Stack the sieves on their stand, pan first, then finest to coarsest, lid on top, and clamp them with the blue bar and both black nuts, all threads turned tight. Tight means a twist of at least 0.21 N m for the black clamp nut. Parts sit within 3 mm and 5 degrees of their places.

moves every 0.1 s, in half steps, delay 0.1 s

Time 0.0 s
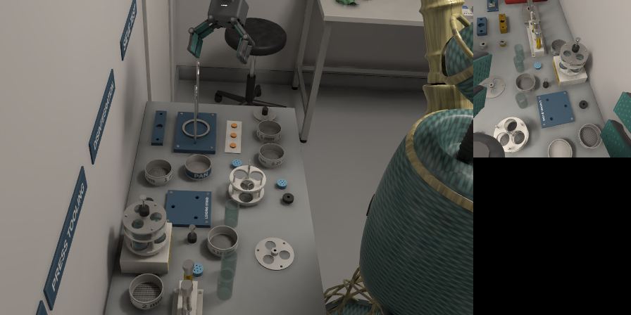C543 R501657509481566427409516538112e628598570

hold
R499500498
R497498495498500501500
R492496491496502505500
R486494485492506510500e502502503
R481492481488508512500e502502503
R478488478487510513500e502504508
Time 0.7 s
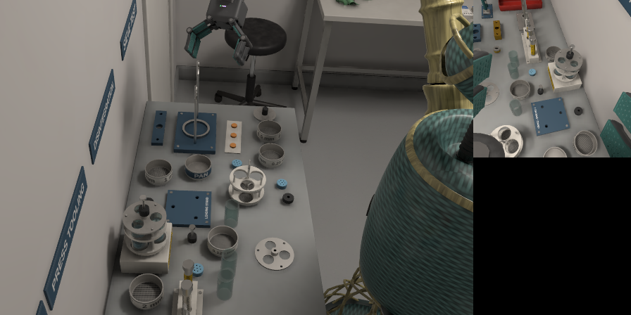C543 R499656506476561425409513540112e628598571

R472486477484512516500e503508512
R468486477482516517500e503508512
R465486481481520519500e502510515
R463486485481524519500e503510517
R462488490482526517500e504512519
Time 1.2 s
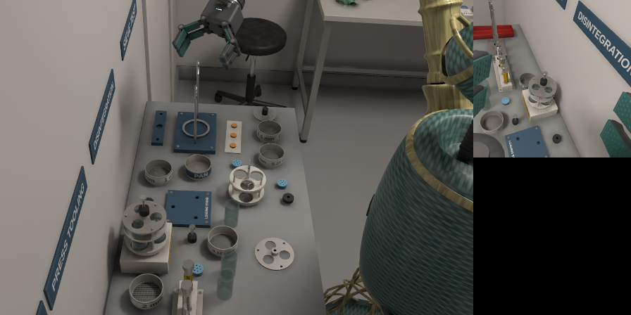C543 R489652500454542422415506553112e629600574

R462492499486530515500e504514519
R463500508488534512500e505514520
R467508515489538509500e506514522
R472520524493540504500e506514522
R481532530497540499500e505516520
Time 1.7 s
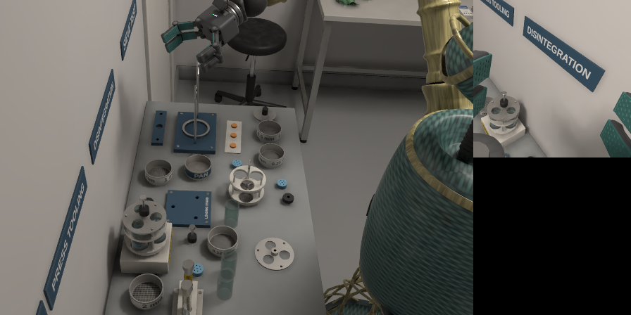C543 R480652502431530434433505574112e629602578

R488544535500540493500e505516520
R498554536503538486500
R508562537506534483500e504514519
R519570535511532479500e504514519
R532576534512528474500e505512516
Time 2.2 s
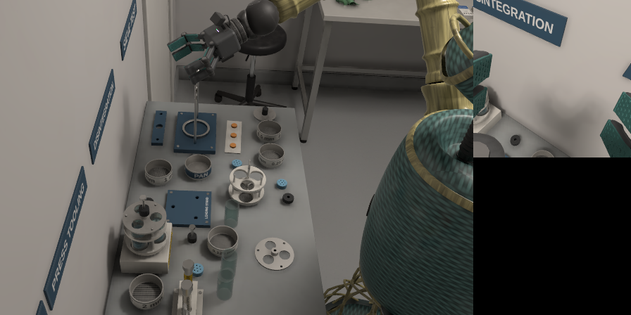C543 R480668513416541465465508593112e631608584

R541576529511524472500e505506509
R547574523513520471500e504504507
R552570520512518469500e502506508
R554564516512514469500e502506508
R554558512511510472500e501506506
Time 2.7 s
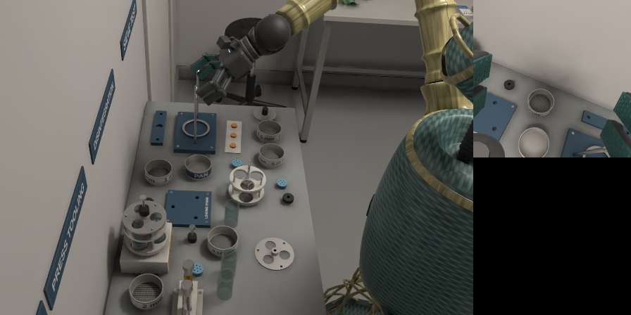C543 R491686519424563484484505599112e632610587

R549548508511506475500e500506504
R543540505507504477500e500504504
R534530503506504483500e498504504
R525522503504502488500e499502503
R515512502502500492500e499502503
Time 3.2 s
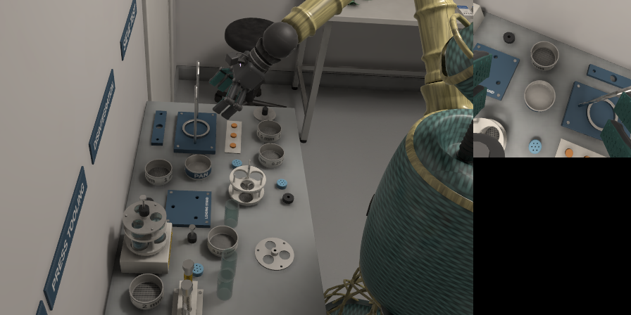C543 R503698521437578493489500599112e632611589

R507504500e498502501
Re499500498
hold
hold
R481516495502500499488
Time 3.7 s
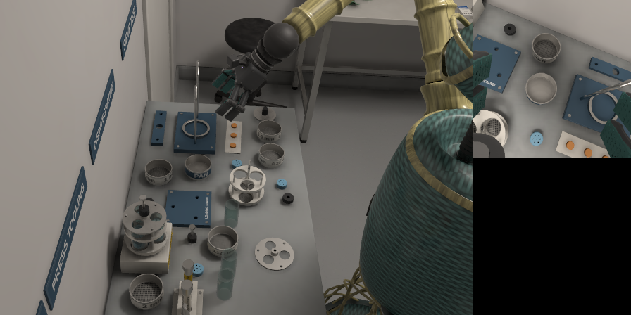C543 R505699522439579493489500599112e633611589

R459536494
R442558493
R439574492
R459590494
R482602497
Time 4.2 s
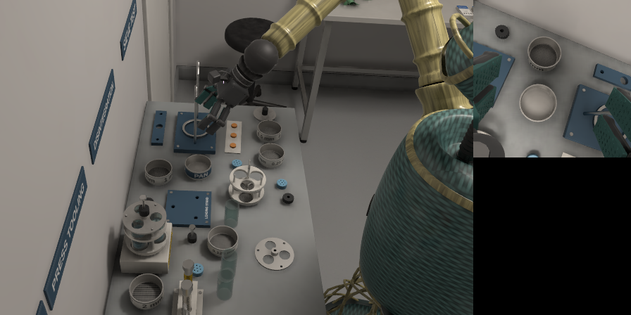C543 R493713520440580494489500599100e618613585

R496602498e444538508
R500598500
R500578500
R502554499
R502524499
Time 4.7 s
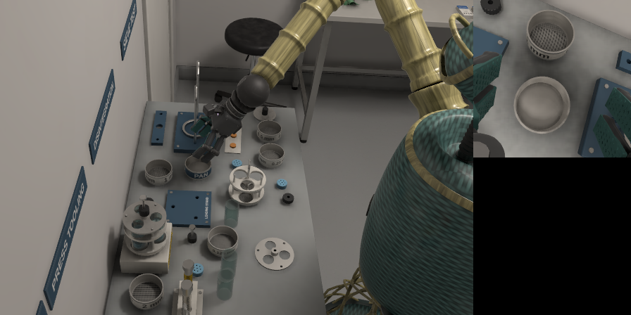C543 R491739520440580494489500599100e601624587

R503508501
hold
hold
R499520498500506500512
R499542498498508501500
